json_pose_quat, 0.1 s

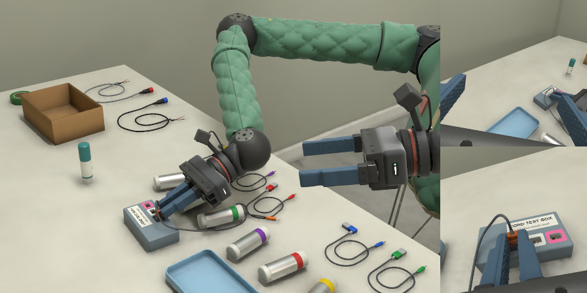R 751 338 47, 78 52 -36, 55 -83 0, 12. L 518 533 276, 97 -12 -22, -16 -97 -18, 110. Camera 632 1162 651, 2 -87 -49, -100 -3 2
{"right": {"position": [0.751, 0.338, 0.047], "rotation": [0.163, -0.789, -0.239, -0.543], "gripper": 0.012}, "left": {"position": [0.518, 0.533, 0.276], "rotation": [0.019, -0.772, 0.119, -0.623], "gripper": 0.110}}

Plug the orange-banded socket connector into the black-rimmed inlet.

{"right": {"position": [0.750, 0.337, 0.047], "gripper": 0.027}, "left": {"rotation": [0.020, -0.772, 0.120, -0.624]}}
